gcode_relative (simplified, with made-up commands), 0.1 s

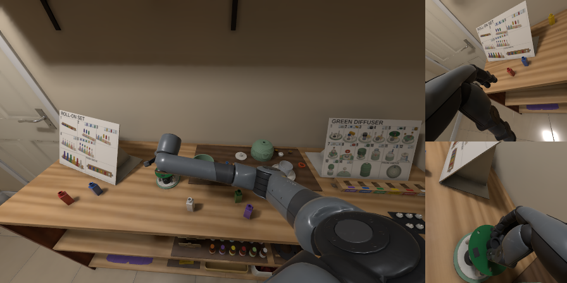R 645 -30 90, -1 0 -100, 98 20 -1, 21, tips 17 28 123, 25 65 124, 6 66 125, -13 42 57. L 427 428 292, -1 1 -100, -100 0 1, 96, tips 17 13 122, 29 -106 123, 6 -107 125, -18 -107 121. Base. Head -25 38. Camera 128 -37 611, 71 -33 -62, -43 -90 0

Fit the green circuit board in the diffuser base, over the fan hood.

T1 G91 G1 X-1.4 Y0.3 Z-2.7 A-0.2 B-0.4 C1.0 S6.4
